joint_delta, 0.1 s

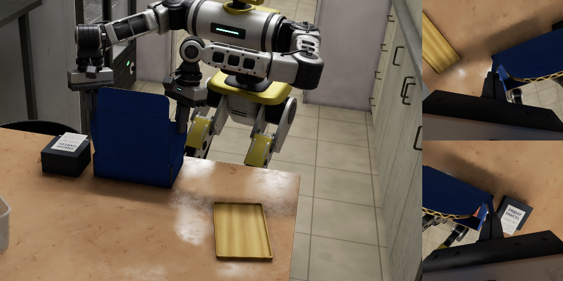R joints 77 30 -57 76 -108 102 -14, 560 -177 827, 13 12 -98, 80 -60 4, 2. L joints 93 23 -84 90 -96 92 48, 495 57 828, 18 -2 -98, -33 -94 -4, 2. Torso joints 226. Base. Camera 1663 689 1518, -80 -37 -48, -45 89 6

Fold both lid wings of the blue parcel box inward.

R491512496545491493637498 L503481494504485510621498 B500500500
